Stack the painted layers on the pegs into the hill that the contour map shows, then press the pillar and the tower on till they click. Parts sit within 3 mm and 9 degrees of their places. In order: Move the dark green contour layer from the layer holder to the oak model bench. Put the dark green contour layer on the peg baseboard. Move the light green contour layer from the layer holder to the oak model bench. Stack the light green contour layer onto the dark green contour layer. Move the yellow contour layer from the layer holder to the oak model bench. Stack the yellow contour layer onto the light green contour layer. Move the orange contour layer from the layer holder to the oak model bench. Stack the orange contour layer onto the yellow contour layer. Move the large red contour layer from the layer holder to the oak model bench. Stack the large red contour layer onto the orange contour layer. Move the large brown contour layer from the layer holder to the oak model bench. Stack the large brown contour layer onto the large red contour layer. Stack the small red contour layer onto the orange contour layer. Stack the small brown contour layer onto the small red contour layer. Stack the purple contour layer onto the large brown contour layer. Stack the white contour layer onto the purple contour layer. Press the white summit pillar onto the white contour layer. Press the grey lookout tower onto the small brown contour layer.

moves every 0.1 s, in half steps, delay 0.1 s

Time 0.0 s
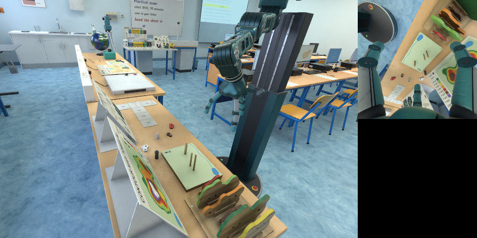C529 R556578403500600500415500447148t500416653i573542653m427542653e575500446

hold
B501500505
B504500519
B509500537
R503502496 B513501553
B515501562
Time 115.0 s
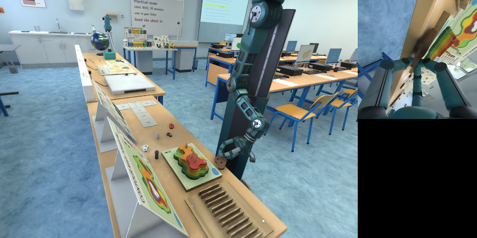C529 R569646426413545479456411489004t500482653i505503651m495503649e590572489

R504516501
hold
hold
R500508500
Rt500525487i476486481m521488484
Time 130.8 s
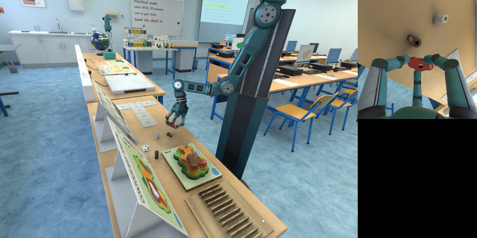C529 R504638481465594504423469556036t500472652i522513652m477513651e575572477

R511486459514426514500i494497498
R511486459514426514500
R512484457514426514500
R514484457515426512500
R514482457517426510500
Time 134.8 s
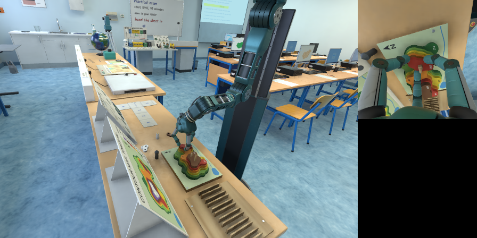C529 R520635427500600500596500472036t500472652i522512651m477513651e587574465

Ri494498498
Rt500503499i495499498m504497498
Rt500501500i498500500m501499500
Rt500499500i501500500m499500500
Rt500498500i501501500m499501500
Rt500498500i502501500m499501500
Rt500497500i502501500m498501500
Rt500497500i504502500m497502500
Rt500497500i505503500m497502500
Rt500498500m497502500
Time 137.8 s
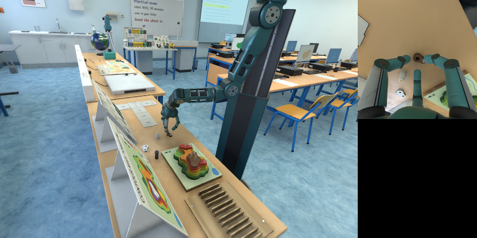C529 R498642474500600500568500427036t500474652i523513652m478513652e575572470

R500534500t500502500i498499500m502499500
R500538500i497498499m503498499
R498530498t500505498i493496497m507496497
R500518498t500500501i499500500m501500500
Rt500502499i497498499m503498499
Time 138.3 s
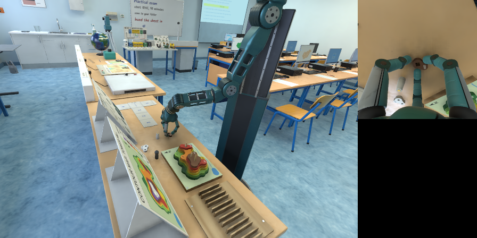C529 R498649474501600500568500426027t500477651i519511651m482511651e572571469

Rt500499501i501501502m498501502
Rt500501500i499499500m501499500
Rt500504499i495497498m505497498
Rt500506498i493496497m507496497
hold
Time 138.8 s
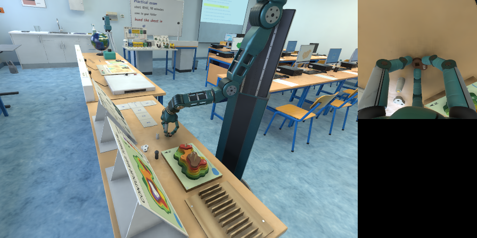C529 R498649474500600500568500426023t500479651i517510651m484510651e572571469

Rm505497498
R500500500
hold
R500496500
R500474500
R498448500
R498422500
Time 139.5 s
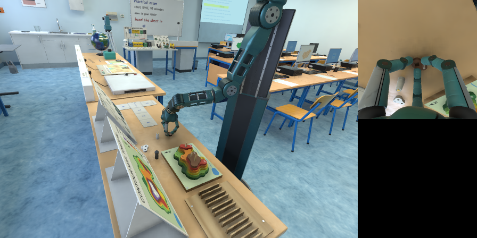C529 R499647474500600500568500426021t500480651i516509651m484509651e573571469

R500406500
R500406500
R500416500
R500428500
R500444500
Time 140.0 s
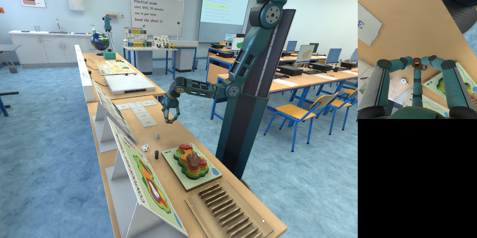C529 R498625474500600500568500426021t500480651i516509651m484509651e576572470

R500470500
hold
R500500500
hold
hold
B499500496
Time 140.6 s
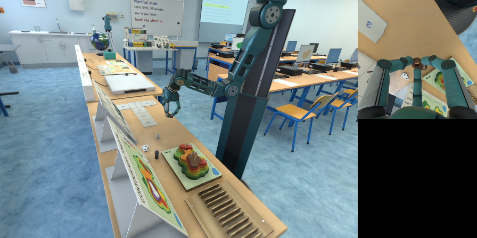C529 R498617474500600500568500426021t500480651i516509651m484509651e575571470

B497500490
B496500481
B494500474
B492500467
R500500502 B490500460
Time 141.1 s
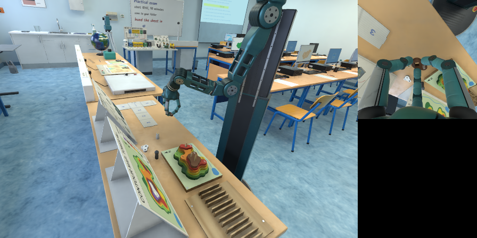C529 R499617480500600500564500423021t500480651i516509651m484509651e575571472

B488501453
B487501447
B486501442
B484501437
B483501432
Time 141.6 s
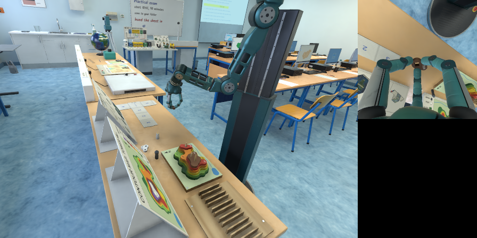C529 R503617505500600500549500413021t500480651i516509651m484509651e576571484

R502498502 B482501428
B481501423
B480502420
B479502417
B479502416
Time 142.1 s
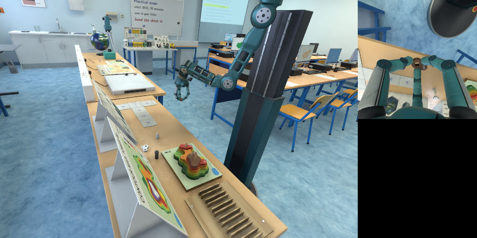C529 R517617541500600500524500403021t500480651i516509651m484509651e582571500

B479502415
B479502414
Rm505497498 B478502415
B478502416
B479502418
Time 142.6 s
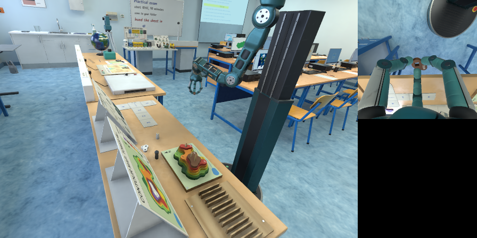C529 R545617575500600500492500400021t500480651i516509651m484509651e594571516

B480502420
B481502423
B482502426
B482502430
B483501435
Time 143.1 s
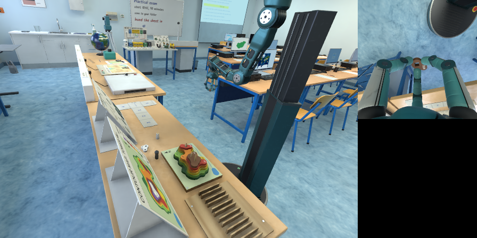C529 R580617598500600500463500407021t500480651i516509651m484509651e609571527

B485501441
B486501445
B488501450
B490501457
B491501464
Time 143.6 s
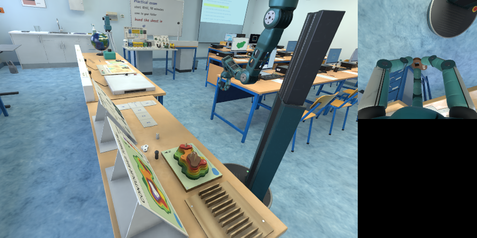C529 R610617607500600500444500417021t500480651i516509651m484509651e623571532

R496502499 B492501471
B494501478
B497501485
B499501492
R496500499 B502501498
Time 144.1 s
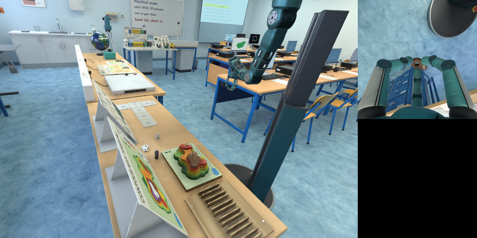C529 R624617609500600500436500423021t500480651i516509651m484509651e629571533

B507501504
B516501509
B524501512
B532501514
B539501518
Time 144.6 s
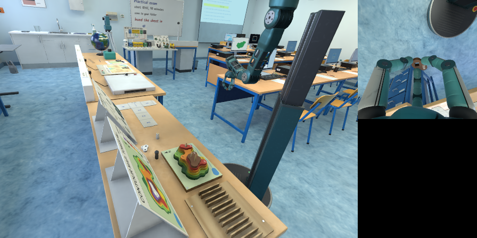C529 R615617610500600500438500421021t500480651i516509651m484509651e622571535

B545501523
B551501528
B557502532
B562502535
Rt500503499 B565502537
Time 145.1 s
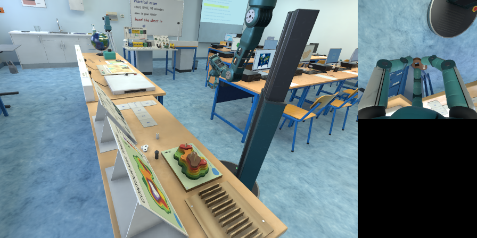C529 R580617615500600500447500415021t500480651i516509651m484509651e596571541

R496500499 B568502539
B570502541
B572502542
B572503544
B571503544
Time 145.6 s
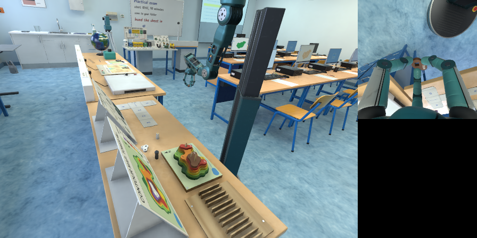C529 R529617616500600500460500408021t500480651i516509651m484509651e556571544

B569503541
Rm506498497 B568502539
B564502538
Rm506498498 B560502537
Rm505498498 B555502534
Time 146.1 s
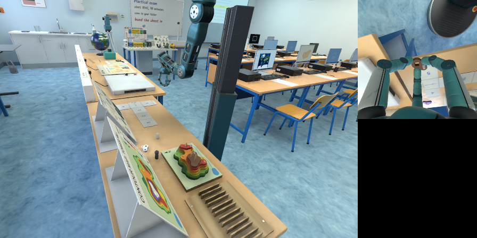C529 R478617608500600500475500403021t500480651i516509651m485509651e516571541

Rm505498498 B549501529
Rm506498498 B542501525
Rm506498498 B536501522
B529501518
Rm506498497 B521501512
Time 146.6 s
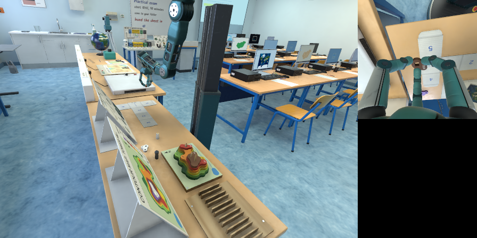C529 R444617597501600500486500401021t500480651i516509651m484509651e489571535

Rm506498497 B513500507
Rm506498497
R506498503m505498498
Rm505498498
Rm505498498
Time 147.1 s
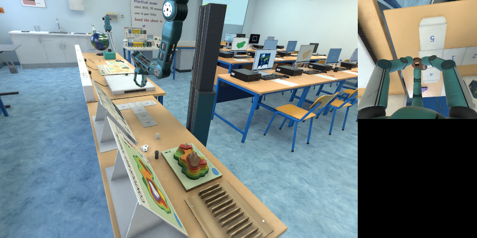C529 R436617595501600500488500401021t500480651i516509651m485509651e482571534

Rm506498498
Rm506498498
Rm506498497
Rm506498497
Rm506498497
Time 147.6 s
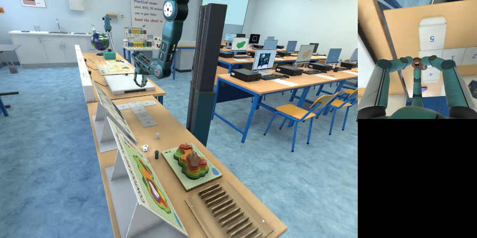C529 R436617594500600500488500401021t500480651i516509651m484509651e482571534

Rm505498498
Rm505498498
R498510500m505498498e500510500
R500526500m506498497e500526500
R500542500m506498497e500540500
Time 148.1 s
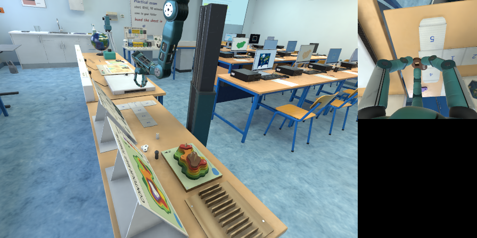C529 R436618594500600500488500401021t500480651i516509651m484509651e482572534

R500550500m506498497e500544498
R500550500m505498498e500544498
R500542500m505498498e500542500
R500528500m505498498e500538500
R500510500m506498498
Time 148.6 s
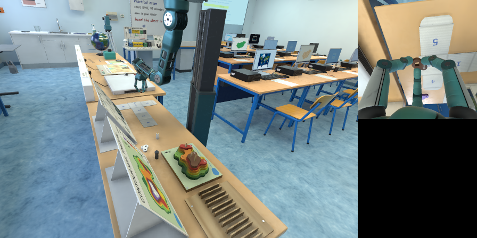C529 R436630594500600500488500401021t500480651i516509651m484509651e483583534

Rm506498498
Rm506498498
Rm506498497
Rm506498497
R499502490500502502500m506498497
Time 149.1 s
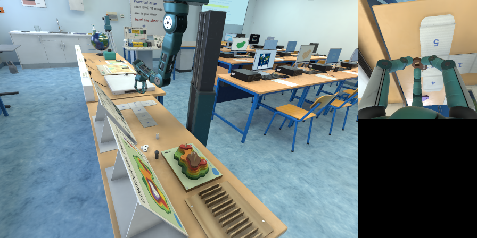C529 R436631595500600500488500401021t500480651i516509651m484509651e482586534

R498508466495508505500m505498498
R498514435493514509500m505498498
R498518407488522515500m505498498
R497520389486526516500m506498498
R498522379484526518500m506498498
